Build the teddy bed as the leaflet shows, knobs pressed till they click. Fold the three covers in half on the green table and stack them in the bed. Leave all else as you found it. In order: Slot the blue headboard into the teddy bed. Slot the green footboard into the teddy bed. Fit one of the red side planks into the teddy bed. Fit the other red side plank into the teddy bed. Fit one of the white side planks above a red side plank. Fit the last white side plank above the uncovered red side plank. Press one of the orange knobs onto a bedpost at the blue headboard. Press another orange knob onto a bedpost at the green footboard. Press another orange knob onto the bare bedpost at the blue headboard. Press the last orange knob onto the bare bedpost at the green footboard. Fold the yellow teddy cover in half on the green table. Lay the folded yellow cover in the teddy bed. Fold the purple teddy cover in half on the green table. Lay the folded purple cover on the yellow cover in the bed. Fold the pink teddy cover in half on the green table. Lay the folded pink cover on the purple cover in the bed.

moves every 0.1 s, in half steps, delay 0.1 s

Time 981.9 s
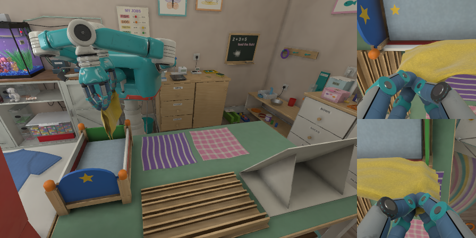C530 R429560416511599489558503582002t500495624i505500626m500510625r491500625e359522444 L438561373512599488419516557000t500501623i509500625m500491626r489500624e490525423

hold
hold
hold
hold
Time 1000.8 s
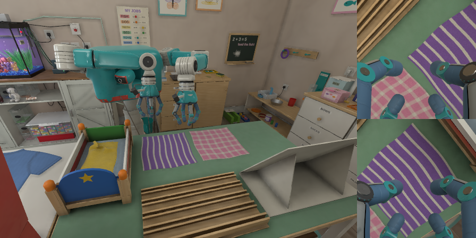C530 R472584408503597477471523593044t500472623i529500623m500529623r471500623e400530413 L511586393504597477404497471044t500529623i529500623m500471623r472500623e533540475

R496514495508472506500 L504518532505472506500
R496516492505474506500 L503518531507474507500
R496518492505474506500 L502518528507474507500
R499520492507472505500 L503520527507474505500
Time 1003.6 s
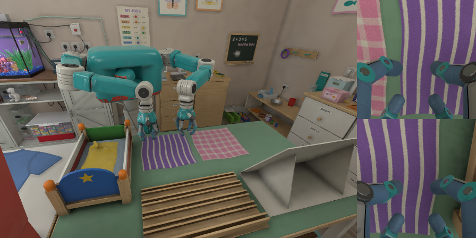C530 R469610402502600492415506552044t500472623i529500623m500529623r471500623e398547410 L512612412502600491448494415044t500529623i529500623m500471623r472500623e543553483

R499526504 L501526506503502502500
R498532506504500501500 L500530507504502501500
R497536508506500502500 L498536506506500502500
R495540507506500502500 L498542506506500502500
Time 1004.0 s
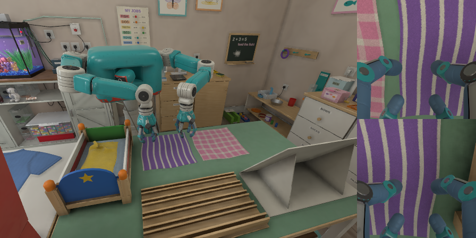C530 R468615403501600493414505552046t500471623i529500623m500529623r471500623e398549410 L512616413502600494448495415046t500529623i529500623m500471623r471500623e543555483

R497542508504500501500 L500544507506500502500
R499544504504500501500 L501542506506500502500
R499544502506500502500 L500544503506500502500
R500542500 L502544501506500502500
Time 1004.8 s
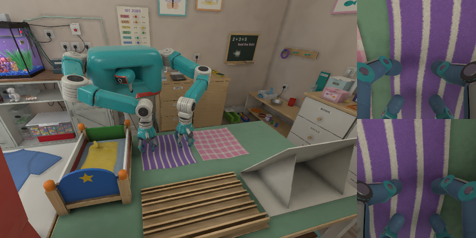C530 R467632405500600499414501552046t500471623i529500623m500530623r471500623e399560411 L511633415500600501448501415046t500529623i529500623m500471623r471500623e539564481

R504512498
R503506500 L503506500
hold
hold
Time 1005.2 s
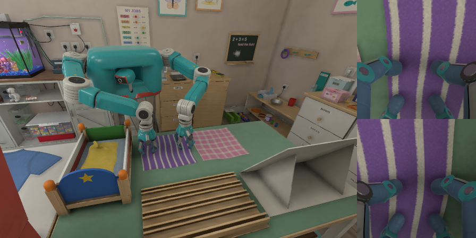C530 R467633405500600499414501552046t500471623i529500623m500530623r471500623e399561411 L511635415500600501448501415046t500529623i529500623m500471623r471500623e538565481

hold
R504506498 L503506500
R504508498 L503510500
R503510500 L502512501
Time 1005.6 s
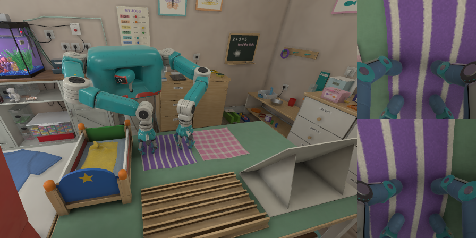C530 R467633405500600499414501552046t500471623i529500623m500530623r471500623e399561411 L511635415500600501448501415046t500529623i529500623m500471623r471500623e538565481

R501510498 L500510500
R501510498r499500500 L501510498
L503512500
R503512500 L503512500
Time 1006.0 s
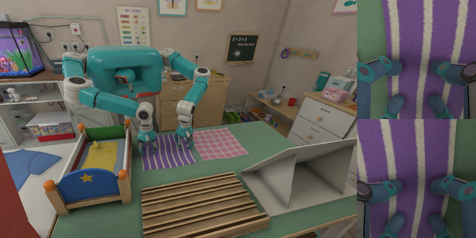C530 R467634405500600499414501552045t500471623i529500623m500529623r471500623e399561412 L511636415500600501448501415046t500529623i529500623m500470623r471500623e538565481

hold
Li500500501
R501510498
Rm500501501
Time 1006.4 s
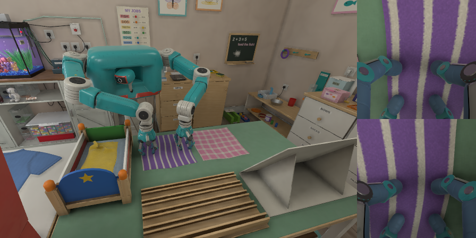C530 R467634405500600499414501552045t500471623i530500623m500529623r471500623e399562412 L511636415500600501448501415046t500529623i529500623m500470623r471500623e538566481

Rr498500500
hold
Lm500500501
R504510498502500501500 L503510500
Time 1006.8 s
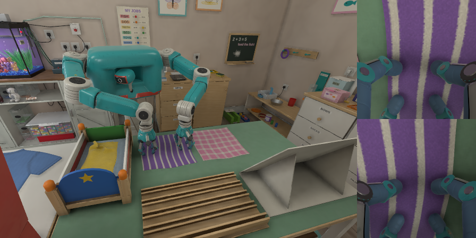C530 R467634405500600499414501552045t500471623i529500623m500529623r471500623e399561412 L511636415500600501448501415046t500529623i529500623m500470623r471500623e538565481

Ri500500501r499500501
R504510498502500501500m500502501 L503510500500500500500
Li501500501
Rt500504500i496500500m500497500r503500500 Lt500496500i496500500m500504500r504500500
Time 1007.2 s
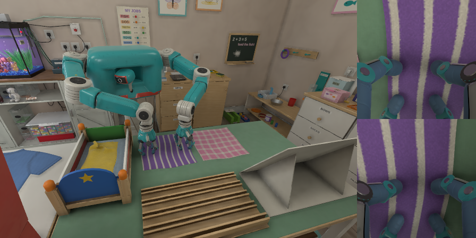C530 R467634405500600500414500552045t500471623i529500623m500529623r470500623e400562412 L511636415500600501448501415046t500529623i529500623m500471623r471500623e538565481

Rt500505500i495500500m500495500r505500500 L501512498t500495500i495500500m500505500r505500500
Ri495500500 Li494500500m500505500
R506510499t500505500i495500500m500495500r505500500 L500510500t500495500i495500500m500505500r505500500
Rt500505500i495500500m500495500r505500500 Lt500495500i495500500m500505500r505500500
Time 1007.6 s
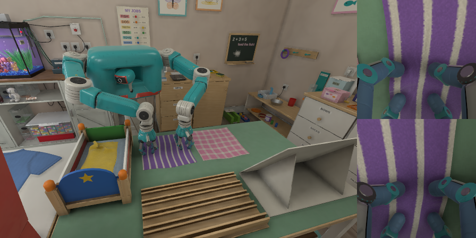C530 R467634405500600500414500552038t500475623i526500623m500526623r473500623e400562412 L511636415501600501448501415038t500525623i526500623m500474623r473500623e538565481

Rt500505500i495500500m500495500r505500500 L501510498t500495500i495500500m500505500r505500500
R504510498t500505500i495500500m500495500r505500500 Lt500495500i495500500m500505500r505500500
R506512499t500505500i495500500m500495500r506500500 L501512498t500495500i495500500m500505500r505500500
Rt500505500i495500500m500495500r506500500 Lt500495500i495500500m500505500r506500500
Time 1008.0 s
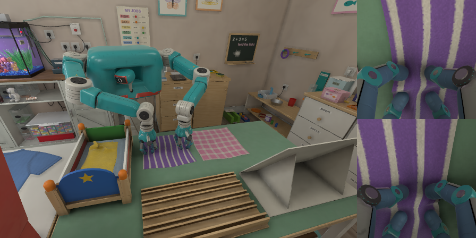C530 R467634405500600500414500552027t500480623i521500623m500521623r476500623e400562412 L510636415500600501448501415028t500520623i520500623m500479623r477500623e538565480

R504510498t500505500i495500500m500495500r506500500 L503510500t500495500i495500500m500505500
R504510498t500505500i495500500m500495500r506500500 L503510500t500495500i495500500m500505500r506500500
Rt500505500i495500500m500495500r506500499 Lt500495500i495500500m500505500r506500500
R504512498t500505500i495500500m500495500r506500499 L503512500t500495500i495500500m500505500r506500500
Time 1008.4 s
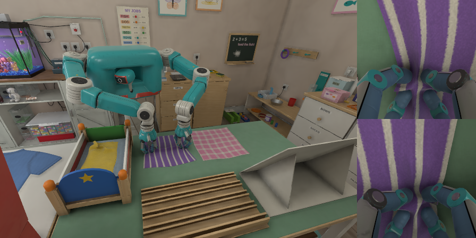C530 R468634406500600500414500552016t500486623i516500623m500516623r481500624e401562413 L510636415500600501448500415017t500514623i515500623m500484623r481500624e537565480

Rt500506500i495500500m500495500r507500499 L504512498t500494500i495500500m500505500r501500499
R504512498i497500500m500495500 L504512498t500494499i494500500m500505500
R504512498500500503500t500501499i499500500m500494500r506500500 L503510500t500497499i494500499m500505500
R504512498m500494500r506500500 L502512501t500499499i497500499m500505500
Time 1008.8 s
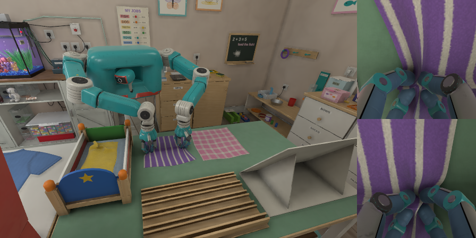C530 R468634406500600499414500552009t500489625i514500624m500511624r486500623e401562413 L509636415500600500448500415007t500510624i511500624m500490623r483500623e537565480

Rm500493499r506500499 Li499500499m500506499
R503510500t500503499i497500499m500497499r504500499 Lm500507500
Rt500506497i492500496m500492495r508500496 L503512500t500495498i493500497m500506497r504500499
Rt500509496i487500494m500487492r513500493 Lt500492496i487500494m500510494r509500496
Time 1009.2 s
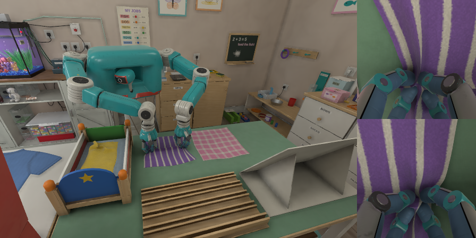C530 R469634406499600500414500552007t500489624i514500624m500509625r488500625e402562413 L509636415500600500448501415004t500510624i512500624m500493624r483500623e537565480

Rt500510495i486500493m500485491r514500492 Lt500490495i484500492m500512492r512500495
hold
hold
hold
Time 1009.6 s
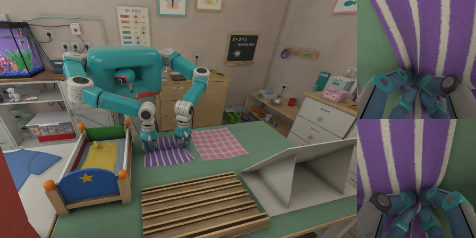C530 R469634406499600500414500552005t500490623i512500623m500508624r489500623e402562413 L509636415500600500448501415001t500508623i511500623m500494623r487500621e537565480

hold
hold
R501504498t500511494i485500492m500483490r515500491 L503504500t500490494i483500491m500514491r510500495
R501496498t500516490i478500486m500476484r522500485 L503496500t500485491i476500485m500521485r517500490
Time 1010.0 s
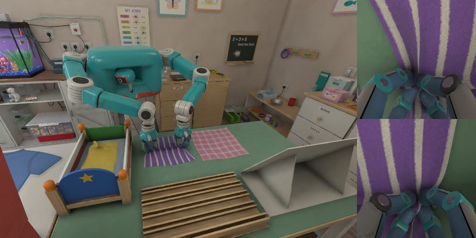C530 R469634406499600500414500552005t500490623i512500623m500508624r489500623e402562413 L509636415500600500448501415001t500508623i511500623m500494623r487500621e537565480

R502484497t500517489i477500484m500474482r524500483 L504484501t500483489i474500483m500523483r518500488
R504474498501502498500i478500485 L504474501r518500488
R503466500 L503466500
R503462500 L503462500i474500483
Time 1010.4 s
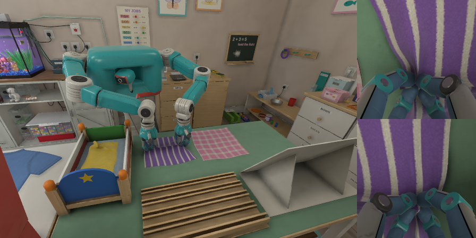C530 R469630405500600500415500552002t500492622i509500622m500508623r490500623e401559412 L509632415500600501448501415000t500508623i510500623m500494623r488500621e538563480

R507458500 L506460502
R510458502 L509458504
R512458504 L511458508
R513460506 L510460510
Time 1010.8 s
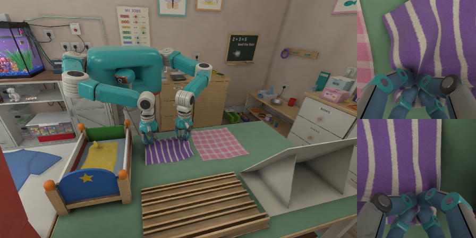C530 R469621406500600500415500552002t500492622i509500622m500508623r490500623e400554411 L510623415500600501448501415000t500508623i510500623m500494623r488500621e540558481

R510466507 L507466510
R507470507 L506470512
R504472512 L504472515
R502474518 L501476520
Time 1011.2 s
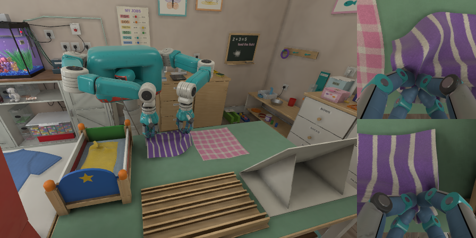C530 R471612408500600500415500552002t500492622i509500622m500508623r490500623e401549411 L511614418500600501448501415000t500508623i510500623m500494623r488500621e543554483

R498476523 L496478527
R495478531 L495478531
R493480537 L495480535
R494482540 L493482541
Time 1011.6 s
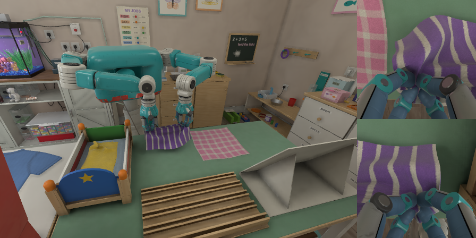C530 R470606413500600500415500552002t500492622i509500622m500508623r490500623e400545411 L510608423500600500448501415000t500508623i510500623m500494623r488500621e547550487

R493484541 L492484543
R492486543 L492488543
R492490543 L492494543
R493496541 L493498541
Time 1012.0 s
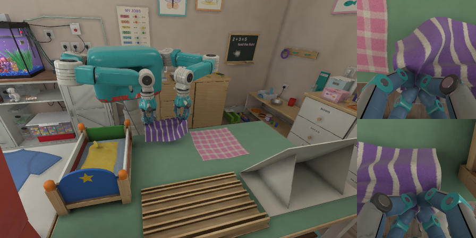C530 R467602423500600500415500552002t500492622i509500622m500508623r490500623e398542410 L508603433500600500448500415000t500508623i510500623m500494623r488500621e551548492

R493500541 L493500541
R494504543 L492502543
R493506544 L490506545
R492506546 L492508546
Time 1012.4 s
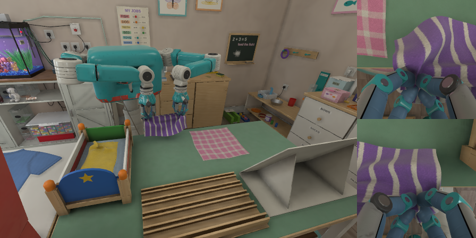C530 R465601432500600500415500552002t500492622i509500622m500508623r490500623e399541410 L506603442500600500448501415000t500508623i510500623m500494623r488500621e555547497

R492506546 L492508546
R493508544 L492510543
R494510540 L492512539
R494512533 L496512534
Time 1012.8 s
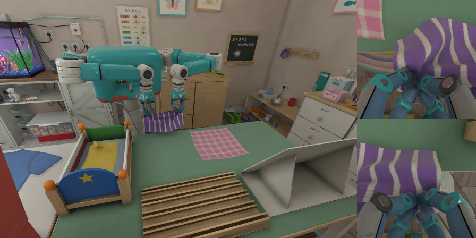C530 R463602443500600500415500552002t500492622i509500622m500508623r490500623e400541411 L503604452500600500448500415000t500508623i510500623m500494623r488500621e558547502

R497518525 L499518526
R499526519 L499526519
R501538513 L498538513
R501546508 L500546507
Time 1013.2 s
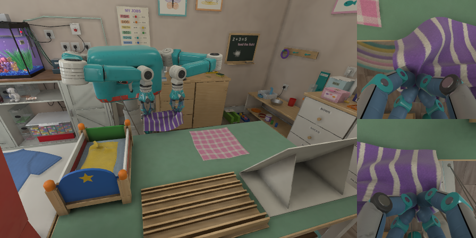C530 R461605449500600500415500552002t500492622i509500622m500508623r490500623e402543412 L502607459500600501448501415000t500508623i510500623m500494623r488500621e559549505

R502546501 L502546501
R503542492 L505544493
R505540482 L507540483
R510536473 L510538473
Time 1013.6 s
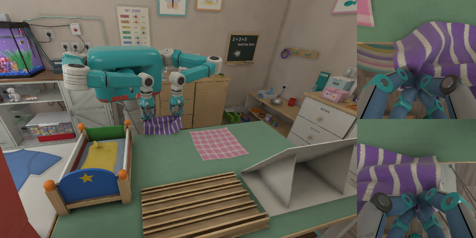C530 R461614449500600500415500552002t500492622i509500622m500508623r490500623e402548412 L501616459500600501448501415000t500508623i510500623m500494623r488500621e559554505

R511534466 L511532466
R511530464 L512530462
R511526464 L511526464
R511522464 L511522464
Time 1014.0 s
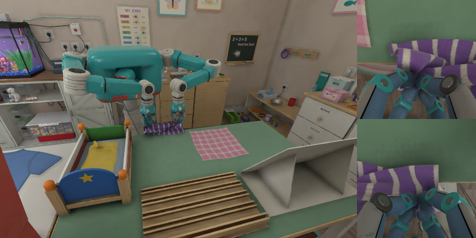C530 R463621443500600500415500552002t500492622i509500622m500508623r490500623e401552412 L503623452500600501448501415000t500508623i510500623m500494623r488500621e557558502

R512520462 L511520464
R512518459 L512518462
R512516459 L513516460
R512516459 L512514459
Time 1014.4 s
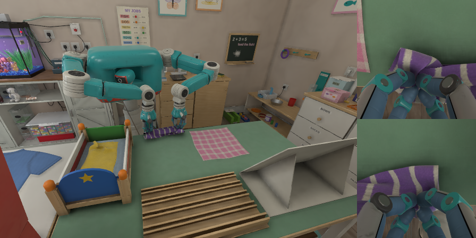C530 R465625434500600500415500552002t500492622i509500622m500508623r490500623e400555411 L505627444500600501448501415000t500508623i510500623m500494623r488500621e554561498

R513514458 L513514458
R513514458 L513514458
R514514459 L513512458
R513512460 L512512459
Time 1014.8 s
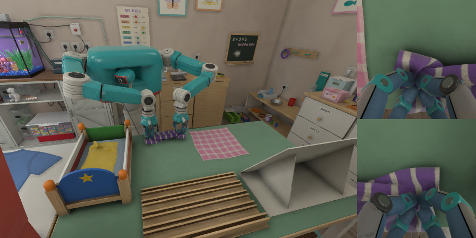C530 R467627425500600500415500552002t500492622i509500622m500508623r490500623e400556411 L507629436500600501448501415000t500508623i510500623m500494623r488500621e550562493

R512512459 L512512459
R513512458 L512512459
R513512458 L513510458
R512510459 L514510459
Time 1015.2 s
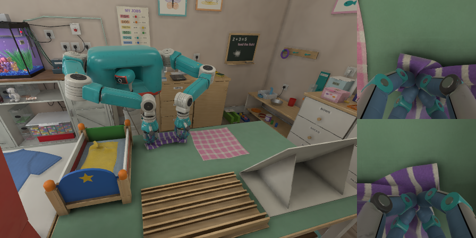C530 R469630417500600500415500552002t500492622i509500622m500508623r490500623e401558412 L509631427500600501448501415000t500508623i510500623m500494623r488500621e546564488

R512510459 L513510460
R512510459 L510510461
R512510462 L512510462
R511508466 L511508466
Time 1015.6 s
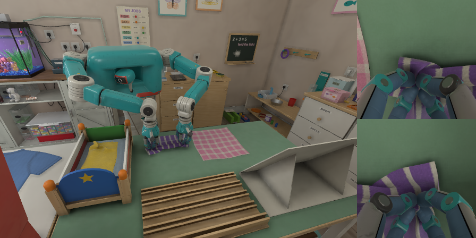C530 R471631408500600500415500552002t500492622i509500622m500508623r490500623e403560414 L512633418500600501448501415000t500508623i510500623m500494623r488500621e541565483

R508506474 L509506477
R507506483 L506506485
R506506492 L504504491
hold
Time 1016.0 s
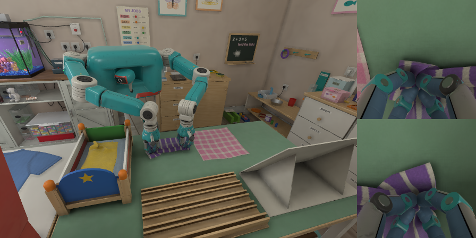C530 R472632402500600500415500552002t500492622i509500622m500508623r490500623e405561415 L513634412500600501448501415000t500508623i510500623m500494623r488500621e537565479

hold
hold
R503500495t500513492i482500488m500478485r521500486 L504502498t500486491i477500485m500520485r516500490
R505498493t500502497i494500495m500493493r508500494 L505498496t500498496i491500493m500505493r505500496
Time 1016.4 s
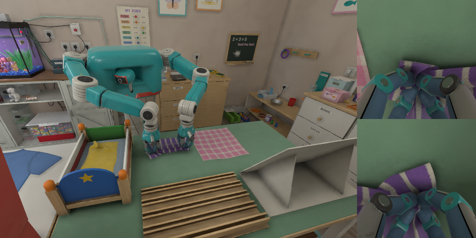C530 R472632402500600500415500552002t500492622i509500622m500508623r490500623e405561415 L513634412500600501448501415000t500508623i510500623m500494623r488500621e536565479

Rt500489500i509500500m500510499r492500499 Lt500511500i507500499m500488499r493500501
R504502498t500485501i514500501m500516500r487500500 Lt500516500i513500500m500482500r488500502
Rt500484502i516500502m500517501r485500501 L503504500t500517502i515500501m500481502r486500504
Rt500492501i510500502m500511501r490500501 Lt500509501i510500501m500487502r491500502
